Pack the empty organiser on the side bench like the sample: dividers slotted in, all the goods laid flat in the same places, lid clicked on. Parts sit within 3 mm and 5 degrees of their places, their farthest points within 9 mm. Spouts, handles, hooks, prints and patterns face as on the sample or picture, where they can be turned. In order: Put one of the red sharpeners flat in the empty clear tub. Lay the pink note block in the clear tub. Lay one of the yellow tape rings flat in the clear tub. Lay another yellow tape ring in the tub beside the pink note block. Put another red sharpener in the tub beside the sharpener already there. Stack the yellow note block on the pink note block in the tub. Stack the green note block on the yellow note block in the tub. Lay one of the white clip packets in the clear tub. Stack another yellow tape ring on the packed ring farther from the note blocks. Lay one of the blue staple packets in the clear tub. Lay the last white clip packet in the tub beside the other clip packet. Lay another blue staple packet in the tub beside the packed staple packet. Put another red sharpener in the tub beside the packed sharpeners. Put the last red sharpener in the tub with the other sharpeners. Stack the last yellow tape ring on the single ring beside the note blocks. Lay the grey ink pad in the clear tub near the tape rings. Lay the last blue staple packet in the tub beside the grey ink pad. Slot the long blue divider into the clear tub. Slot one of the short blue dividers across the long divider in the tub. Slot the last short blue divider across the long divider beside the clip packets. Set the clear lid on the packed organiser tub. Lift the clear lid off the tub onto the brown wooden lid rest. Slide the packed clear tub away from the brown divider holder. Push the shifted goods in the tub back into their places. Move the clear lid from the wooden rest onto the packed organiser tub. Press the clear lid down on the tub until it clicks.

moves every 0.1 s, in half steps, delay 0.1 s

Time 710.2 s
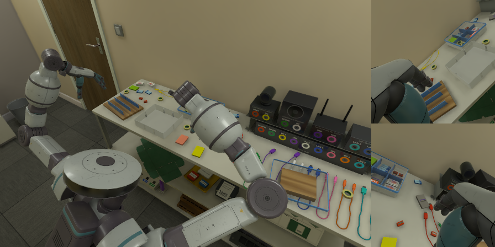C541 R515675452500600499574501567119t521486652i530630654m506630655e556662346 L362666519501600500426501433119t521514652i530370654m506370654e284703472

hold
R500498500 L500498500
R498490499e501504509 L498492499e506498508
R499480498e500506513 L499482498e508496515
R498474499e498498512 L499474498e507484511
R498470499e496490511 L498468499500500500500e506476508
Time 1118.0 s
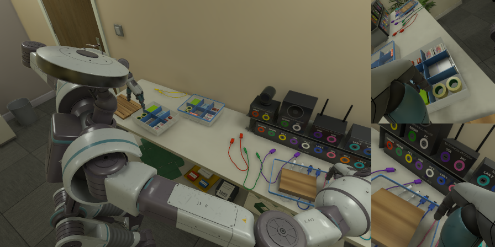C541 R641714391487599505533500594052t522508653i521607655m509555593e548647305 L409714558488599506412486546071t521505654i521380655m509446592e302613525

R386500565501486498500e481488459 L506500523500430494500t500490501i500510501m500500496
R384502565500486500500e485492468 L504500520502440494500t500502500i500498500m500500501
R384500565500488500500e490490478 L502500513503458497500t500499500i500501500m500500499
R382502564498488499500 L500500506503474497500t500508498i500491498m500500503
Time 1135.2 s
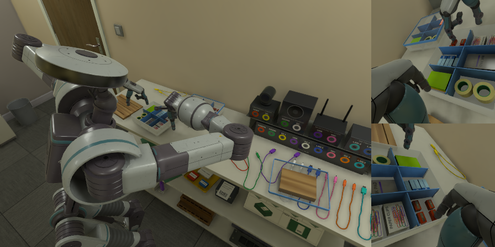C541 R471728518500600494496506600056t521505653i521610655m509555593e543659405 L409719563493600501401494485072t521505653i521379655m509446593e301603520

R499484502
R499472502
R499460502e506472502
R499454502e506468502
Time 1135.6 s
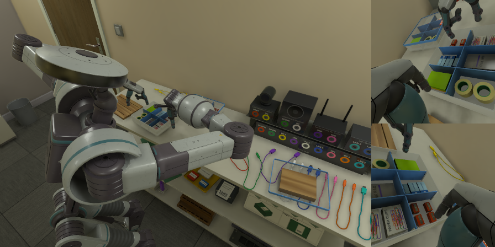C541 R471724518500600494496506600057t521505653i521611655m509555593e543657405 L409719563493600501401494485072t521505653i521380655m509446593e301603520

R499456504500498500500e503472505
R498462508500494500500e503474505
R490476518500484500500e496480513
R485490527499476502500e492486519
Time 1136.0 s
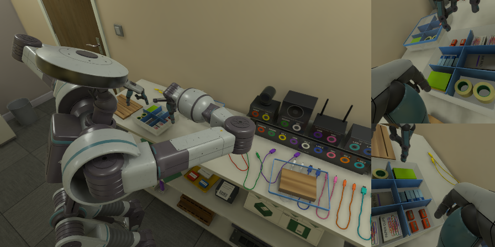C541 R471715519501600494493506600057t521505653i521611655m509555593e544651406 L409719563493600501401494485072t521505653i521379655m509446593e301603520

R488498526499480502500e490496520
R493502517500486500500e495500511
hold
hold
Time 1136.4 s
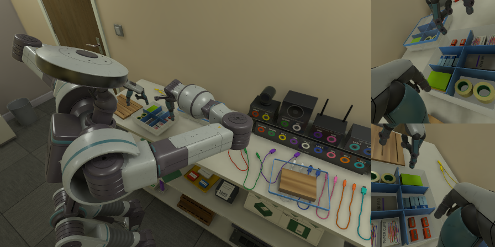C541 R468714524501600494479506598057t521505653i521611655m509555593e543649409 L409719563493600501401494485072t521505653i522379655m509446593e301603520

hold
hold
R499506502
R499510502 Li500502500
R501518502
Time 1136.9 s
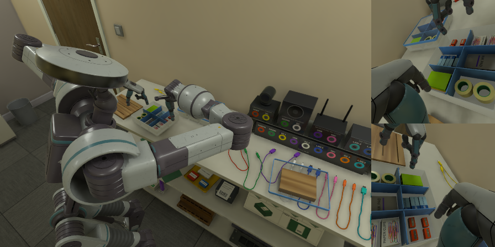C541 R468714523501600494479506598057t521505653i521611655m509555593e543649409 L409719563493600501401494485072t521505653i521379655m509446593e301603520

R501526502
R501536502
R499540502
R499540502 Li501502501
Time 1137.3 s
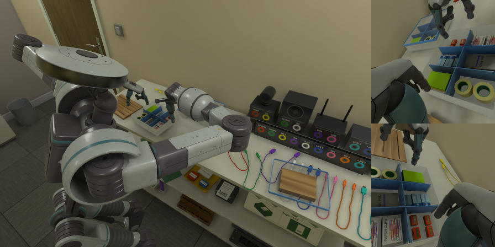C541 R469719524501600494479506598057t521505653i521611655m509555593e542652409 L409719563493600501401493485072t521505653i521379654m509446593e301603520

R500536500
R500528500e498508501
R502518501e500500500
R501508502e500500500
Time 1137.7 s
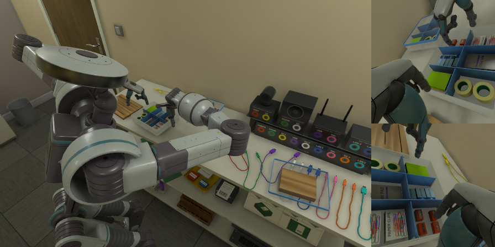C541 R468727523501600494479506598057t521505653i521611655m509555593e541657409 L409719563493600501401493485072t521505653i521379655m509446593e301603520

R499506502e501504498
Re500502500
hold
hold
